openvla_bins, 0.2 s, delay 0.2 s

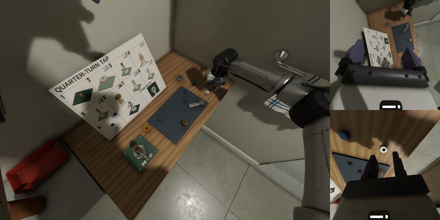R 252 -127 657, 0 48 88, 98 17 -9, 37. L -132 -233 191, 50 -12 86, 49 86 -16, 94. Base. Head -4 62. Camera 575, 0 -48 -88

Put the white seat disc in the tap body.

128 130 131 128 128 128 100 128 128 128 128 128 128 255 128 128 128 128 128
